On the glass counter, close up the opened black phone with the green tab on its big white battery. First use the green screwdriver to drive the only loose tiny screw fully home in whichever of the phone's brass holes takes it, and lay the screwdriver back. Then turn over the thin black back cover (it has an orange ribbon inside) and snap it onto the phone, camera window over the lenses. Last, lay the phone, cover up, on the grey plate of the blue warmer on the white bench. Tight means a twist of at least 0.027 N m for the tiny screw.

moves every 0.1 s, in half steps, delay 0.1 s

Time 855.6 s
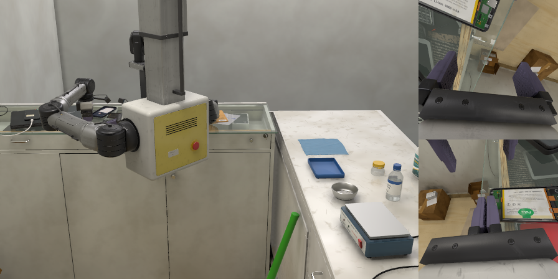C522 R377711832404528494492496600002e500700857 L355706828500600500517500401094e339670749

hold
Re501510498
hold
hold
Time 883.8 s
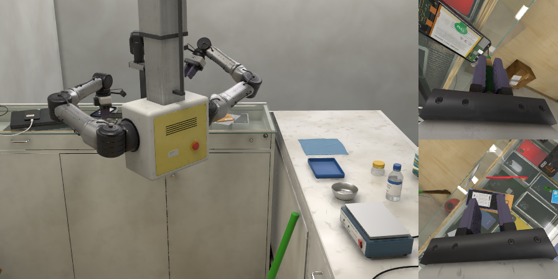C522 R472660870449571451426492567028e549664843 L376701831500600500532500405011e346662755

hold
hold
hold
L502504501500528500500
L502504501498558499500
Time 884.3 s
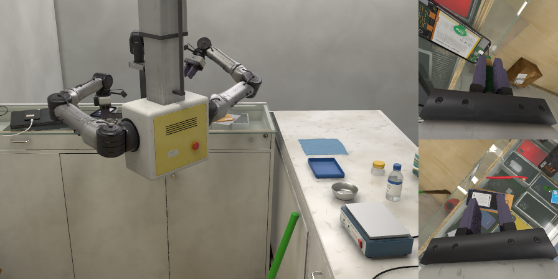C522 R472660870449571451426492567028e549664843 L376701831500600500531500405011e346662755

L502504501498572499500
L502504501501568498500e499498498
L502504499501546498500
hold
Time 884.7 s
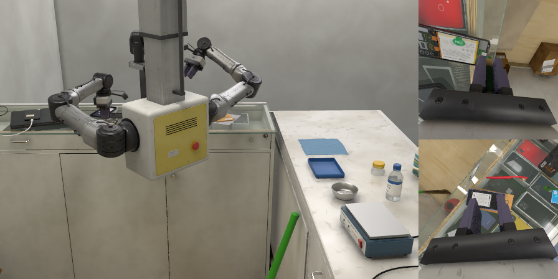C522 R472660870449571451426492567028e549664843 L376701831500600500483500401011e346662755

hold
hold
hold
L502500499
L502496499500492500500
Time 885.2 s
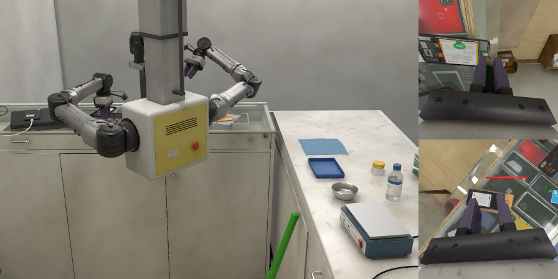C522 R472660870449571451426492567028e549664843 L376701831500600500479500402011e346662755

L502496501500454500500
L500496500500412500500
L500498500500388500500
L500498500500384500500e500494500
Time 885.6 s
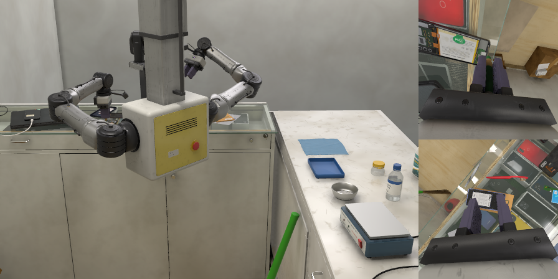C522 R472660870449571451426492567028e549664843 L376700831500600500520500402011e346662755

L500500500500384500500
L500500500500382500500e501490498
L500502500500382500500
L500498500500384500500
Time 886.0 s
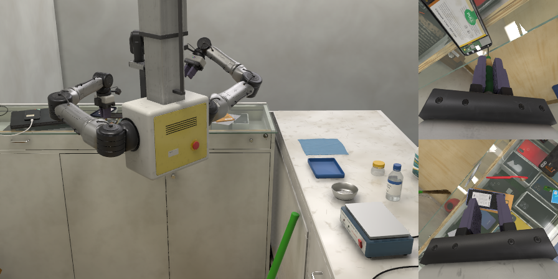C522 R472660870449571451426492567028e550664843 L376700831500600500587500450011e347660755

L500500500500384500500e501490498
L500500500500384500500
L500500500500384500500
L500500500500382500500e501490498
